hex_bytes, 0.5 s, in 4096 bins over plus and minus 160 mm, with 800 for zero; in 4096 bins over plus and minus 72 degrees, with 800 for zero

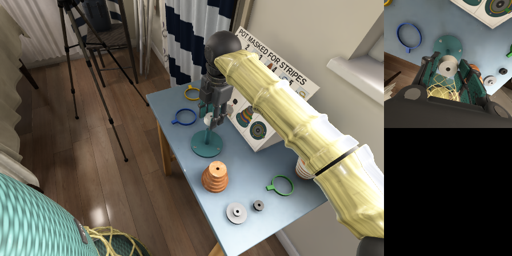R 83 493 445, -1 100 -1, 59 -1 -81, 44. Camera 1413, 3 78 63, 100 -4 0

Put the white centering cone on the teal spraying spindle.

8007FF89A800800800B1B
